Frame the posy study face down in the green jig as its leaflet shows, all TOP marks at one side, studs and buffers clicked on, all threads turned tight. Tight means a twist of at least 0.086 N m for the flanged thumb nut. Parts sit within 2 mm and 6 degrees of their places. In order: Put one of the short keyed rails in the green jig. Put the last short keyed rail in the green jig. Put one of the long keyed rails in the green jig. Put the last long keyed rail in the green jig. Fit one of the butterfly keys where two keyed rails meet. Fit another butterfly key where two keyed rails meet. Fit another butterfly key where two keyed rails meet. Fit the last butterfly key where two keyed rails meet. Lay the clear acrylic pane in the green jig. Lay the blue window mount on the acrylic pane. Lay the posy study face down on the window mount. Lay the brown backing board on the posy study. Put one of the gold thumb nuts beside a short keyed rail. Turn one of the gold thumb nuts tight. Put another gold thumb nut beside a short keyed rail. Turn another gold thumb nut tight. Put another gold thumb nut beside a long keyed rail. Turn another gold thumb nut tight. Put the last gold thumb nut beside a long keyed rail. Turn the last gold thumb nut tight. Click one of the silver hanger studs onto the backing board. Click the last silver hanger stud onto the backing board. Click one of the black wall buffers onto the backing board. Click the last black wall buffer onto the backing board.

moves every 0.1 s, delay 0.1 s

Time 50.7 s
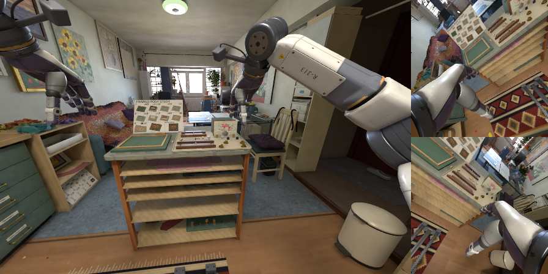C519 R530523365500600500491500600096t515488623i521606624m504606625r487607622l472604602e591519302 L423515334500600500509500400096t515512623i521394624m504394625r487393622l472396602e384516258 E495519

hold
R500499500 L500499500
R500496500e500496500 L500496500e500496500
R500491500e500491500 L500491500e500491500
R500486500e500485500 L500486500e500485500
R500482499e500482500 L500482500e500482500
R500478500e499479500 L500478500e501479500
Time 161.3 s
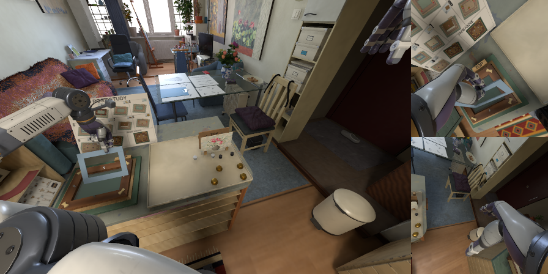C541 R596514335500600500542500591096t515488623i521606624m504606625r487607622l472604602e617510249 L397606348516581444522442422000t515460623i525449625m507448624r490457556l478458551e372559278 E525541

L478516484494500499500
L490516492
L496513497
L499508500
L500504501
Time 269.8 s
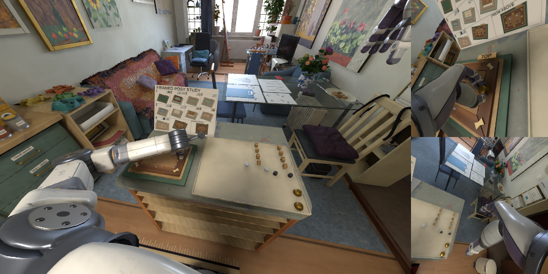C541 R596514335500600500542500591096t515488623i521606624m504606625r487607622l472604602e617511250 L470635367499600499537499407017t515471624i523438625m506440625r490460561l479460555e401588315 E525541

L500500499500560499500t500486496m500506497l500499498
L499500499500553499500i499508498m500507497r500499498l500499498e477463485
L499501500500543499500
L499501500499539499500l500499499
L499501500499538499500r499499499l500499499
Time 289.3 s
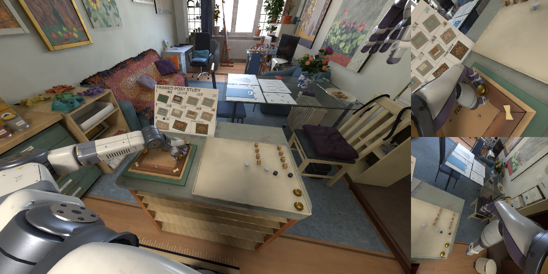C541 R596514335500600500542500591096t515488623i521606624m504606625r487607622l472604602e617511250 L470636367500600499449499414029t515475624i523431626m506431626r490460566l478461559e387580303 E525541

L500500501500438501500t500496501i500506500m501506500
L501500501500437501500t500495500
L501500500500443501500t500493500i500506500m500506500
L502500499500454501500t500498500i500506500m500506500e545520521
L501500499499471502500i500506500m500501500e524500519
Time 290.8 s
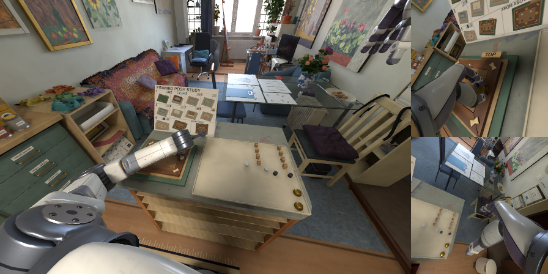C541 R596515335500600500542500591096t515488623i521606624m504606625r487607622l472604602e617511250 L470636367500600500554500416015t516469624i524439626m506439625r490460560l479460554e409603311 E525541

L499500500500551500500
L500500500500552499500t497480493r500499498l500499498
L500500500499551499500
L499500500500548499500
L499500500500541499500r499499499l500499500
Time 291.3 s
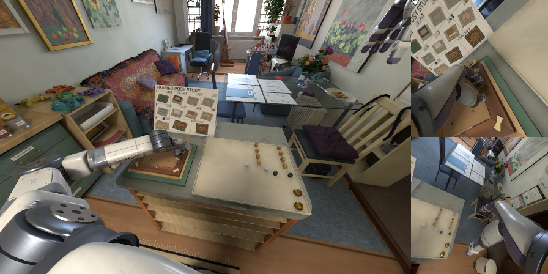C541 R596514335500600500542500591096t515488623i521606624m504606625r487607622l472604602e617511250 L470636367499600499472499404015t517469624i524439625m506440625r490458557l478459551e390584305 E525541

L499499500501531499500
L499499500500517499500
Lt497481493
hold
hold
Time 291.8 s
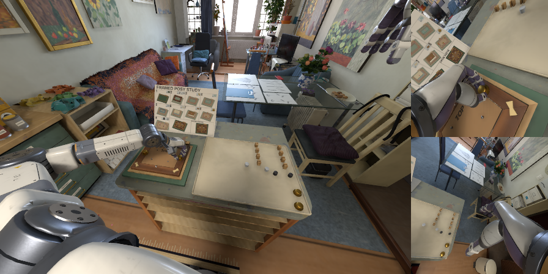C541 R596514335500600500542500591096t515488623i521606624m504606625r487607622l472604602e617511250 L470636367500600499433499426015t517469624i524438625m506440625r490458556l478458551e386576303 E525541

L500500500500508500500t496481493i498512496
L500500500500517500500
L499500500500526500500
L499500500500531499500t495481493
L499500500500529499500
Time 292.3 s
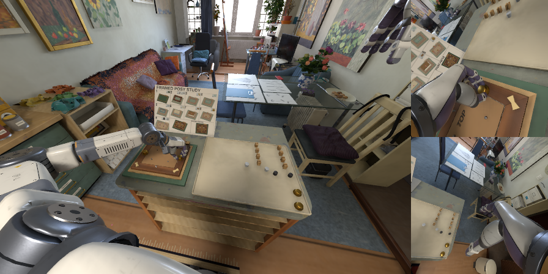C541 R596514335500600500542500591096t515488623i521606624m504606625r487607622l472604602e617511250 L470636367499600499422499437015t517469624i524438625m506440625r490458556l478458551e386576304 E525541

L500499500500523500500
L500499500500514500500
Lt494481493
hold
hold
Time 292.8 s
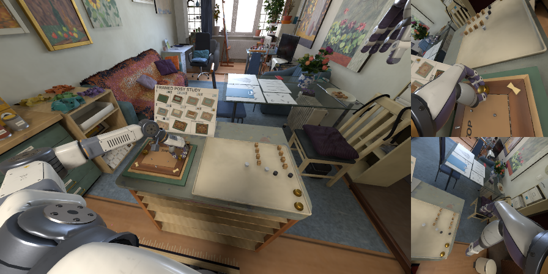C541 R596514335500600500542500591096t515488623i521606624m504606625r487607622l472604602e617511250 L470636367500600500404500470015t517469624i524438625m506440625r490458556l478458551e388579306 E525541

Lt493481493
Lt496490497i499506498m500504498
Lt501500500i500501500m500501500
Lt500502500i500498500m500498500
Lt499504500i500496500m500496500
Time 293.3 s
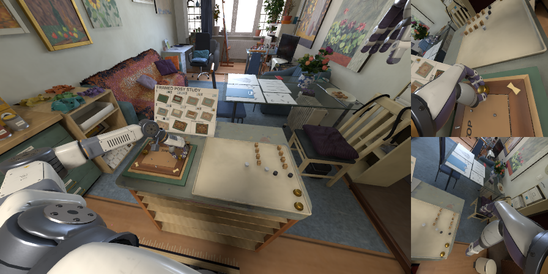C541 R596514335500600500542500591096t515488623i521606624m504606625r487607622l472604602e617511250 L470636367500600500404500470016t518470624i524437626m506439625r490458556l478458551e388579306 E525541

Lt498508500i500492500m500490500r500501502l500501501
Lm500489500r501503503l500500503
Lt499504500i500496500m500494500r500502506l500501504
Lt499501500r500501504
Lr500500503l501502505
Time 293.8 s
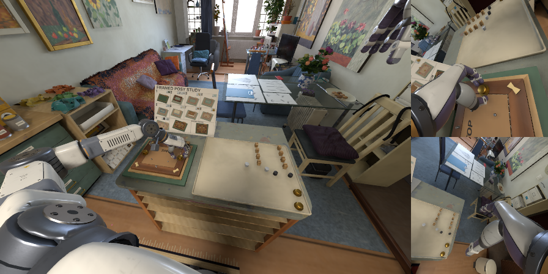C541 R596514335500600500542500591096t515488623i521606624m504606625r487607622l472604602e617511250 L470636367500600500404500471034t516477624i524429626m506428625r490460559l478459553e388579306 E525541

Lt499500500r500500502l501502503
Lr500500502l501501503
Lr500500502
Lr500500502
Lr500500502l500500501
L500497500
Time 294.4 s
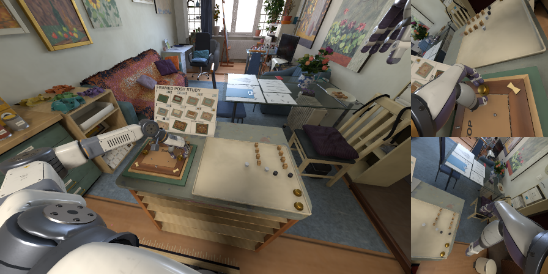C541 R596514335500600500542500591096t515488623i521606624m504606625r487607622l472604602e617511250 L470636367500600500404500471034t515478624i524429626m506428625r490460565l479461559e388579306 E525541

L500492500
L505485500
L515480499
L531482497500501500500t500501500i500499500m501499500
L548488495500502500500
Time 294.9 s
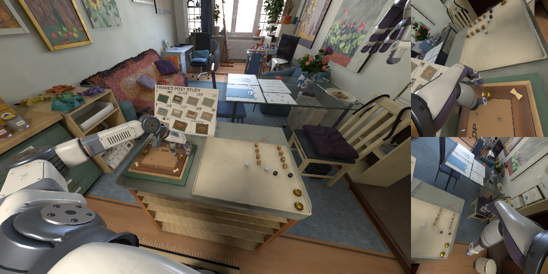C541 R596514335500600500542500591096t515488623i521606624m504606625r487607622l472604602e617511250 L474629367500600500404500471034t515478624i524429626m506428625r490460566l478461560e389578307 E525541

L559495494500503500500
L567499492
L569501490500502500500e548523527
L569501487500502500500
L569500485500503500500
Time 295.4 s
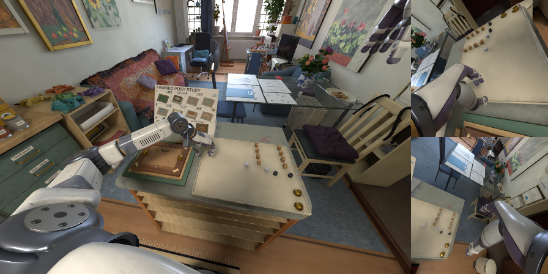C541 R596514335500600500542500591096t515488623i521606624m504606625r487607622l472604602e617511250 L502628363500600499403500474036t515479624i524428626m507427625r490460566l478461560e408591319 E525541

L570500482500503500500
L568501480501503500500
L567501477501503500500
L566500474
L565500472500502499500
